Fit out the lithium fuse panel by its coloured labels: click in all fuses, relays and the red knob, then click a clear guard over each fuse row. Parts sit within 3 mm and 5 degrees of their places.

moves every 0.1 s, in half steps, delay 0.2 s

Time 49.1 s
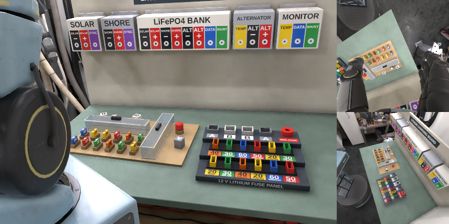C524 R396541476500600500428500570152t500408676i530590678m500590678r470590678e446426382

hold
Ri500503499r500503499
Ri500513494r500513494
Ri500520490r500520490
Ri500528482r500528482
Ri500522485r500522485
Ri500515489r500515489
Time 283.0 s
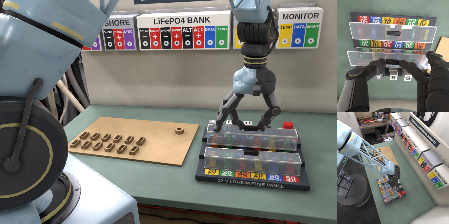C524 R556598443500600499403500523034t500470675i530596676m500527677r470594676e507445382

hold
hold
hold
R500510500
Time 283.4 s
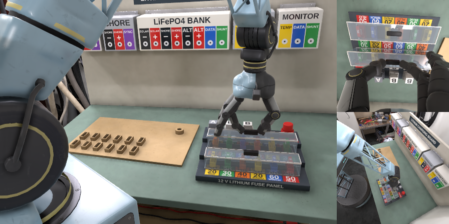C524 R556600443500600499403500523034t500470675i530596676m500527677r470594676e508446382

R499524498
R499534498
R499534498e509518518
R499534498e510518517
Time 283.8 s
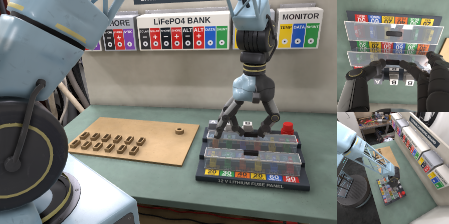C524 R556602443501600499403501523034t500470675i530596676m500528677r470594676e509447383

R497532500e510516513
R499518498e508510504
R499504498e504504499
R499502498e503502498
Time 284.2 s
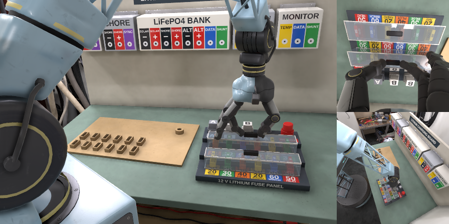C524 R556603444501600500403501523034t500470674i530596676m500528676r470594676e508447384

R499502498500500503500
hold
hold
R499498498
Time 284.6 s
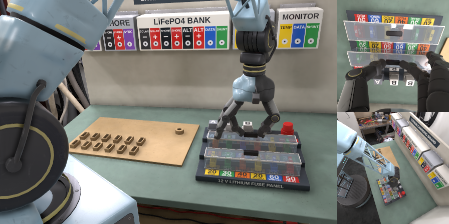C524 R556602444500600499403501523034t500470675i530596676m500527677r470594676e508447384

R499494498
R499494498
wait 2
Rt500507498m500490497
Rt500501500m500499500
Rt500499500m500501500
hold
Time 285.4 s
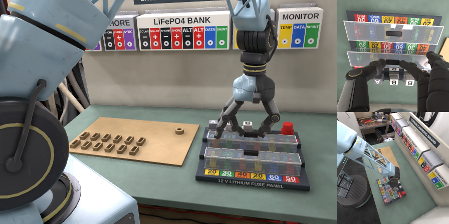C524 R556602444500600499403500523035t500469675i530596676m500528677r470594676e509447384

Rt500499500m500500499
Rt500499500m500501500
Rt500495500i500502499m500505500r500502499
Rt500491500i500515492m500508500r500515492
Rt500493500i500517490r500520489
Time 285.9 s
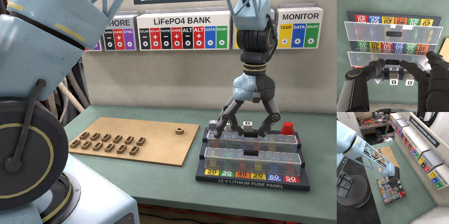C524 R556602443500600499403500523038t500468675i530596676m500529677r470594676e508447383

Ri500516490m500505500r500522486
Ri500515489m500502501r500516489
Ri500513490m500501501r500511491
Ri500510492r500507494
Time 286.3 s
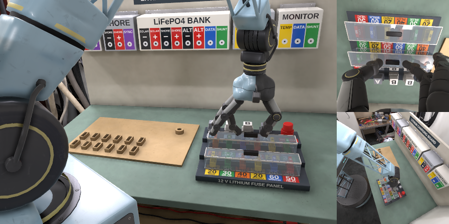C524 R556602443500600499403500523053t500461675i530611668m500537677r470612667e508447383

hold
R500494500
R500482500r500501499
R500466500
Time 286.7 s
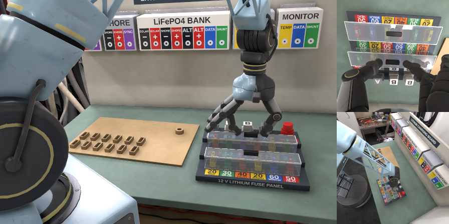C524 R556602443500600499403500523054t500460675i530623658m500538678r470623658e508447383

R500448500
R500430500503500500500t500496501m500504500
R499412498507500500500t500493501m500507500
R501402494513500498500t500493500
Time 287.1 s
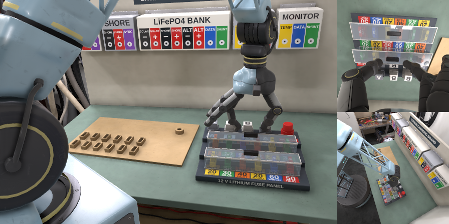C524 R556596443500600499403500522054t500460675i530624657m500538678r470624657e506444381

R500398493518500497500t500495500
R499408488519500496500
R495424484518500497500
R494450479513500498500
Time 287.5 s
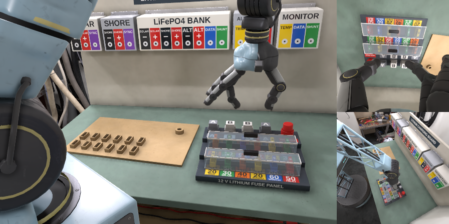C524 R556577443502600507403500522067t500454676i530624657m500544678r470624657e498434369

R498476477509500498500
R497496480
hold
hold
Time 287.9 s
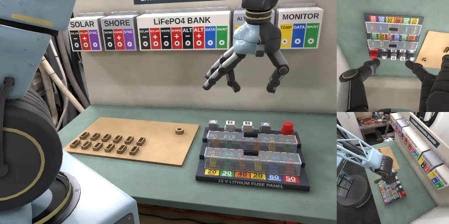C524 R555565439504598517403500522068t500453676i530624657m500544678r470624657e490428359

hold
hold
hold
hold
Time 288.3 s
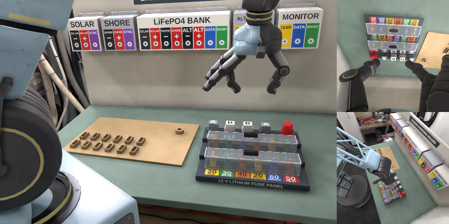C524 R554565438504598518403500522068t500453676i530624657m500544678r470624657e490427358

hold
hold
hold
hold
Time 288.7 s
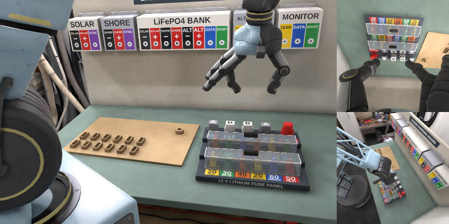C524 R554566438504598518403500522068t500453676i530624657m500544678r470624657e490427358

hold
hold
hold
hold
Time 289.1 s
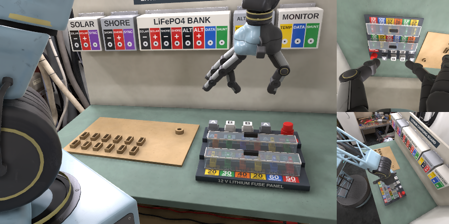C524 R554566438504598518403500522068t500453676i530624657m500544678r470624657e490427358

done
